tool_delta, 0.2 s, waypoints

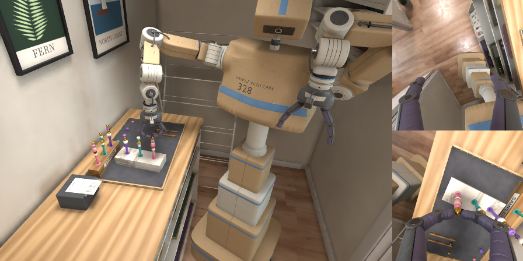R -176 638 910, 0 100 0, -98 0 -18, 10, tips 0 -13 130, 0 14 131. L 340 388 611, 0 100 0, -82 0 57, 126, tips 0 75 146, 0 -74 147. Base. Camera 806, 2 54 84, 100 -4 0

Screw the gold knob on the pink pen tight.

R500500500500500500493t500502500i500495500 L500500500500500500500 B500500500
